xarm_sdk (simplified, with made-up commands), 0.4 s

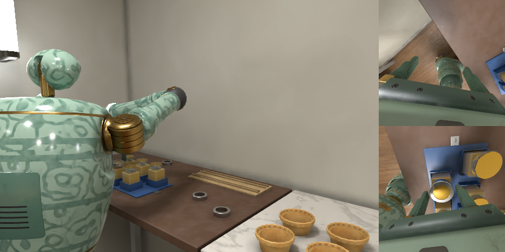R 443 -91 107, 0 0 -100, 86 -52 0, 65. L 481 236 154, 0 -1 -100, 0 -100 1, 110. Base. Camera -772 -491 435, 99 7 -14, 6 -100 -2
right.set_servo_cartesian([442.9, -91.1, 107.1, 179.9, 0.2, 58.8])
right.set_gripper_position(506)
left.set_servo_cartesian([481.3, 236.3, 153.6, 179.6, -0.1, 0.0])
left.set_gripper_position(850)
base.move(0.0, 0.0, 0.0)

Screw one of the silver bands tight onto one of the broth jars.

right.set_servo_cartesian([442.9, -91.2, 106.7, 180.0, 0.4, 65.9])
left.set_servo_cartesian([481.3, 236.2, 153.5, 179.6, -0.1, 0.0])
base.move(0.1, -0.1, 0.0)
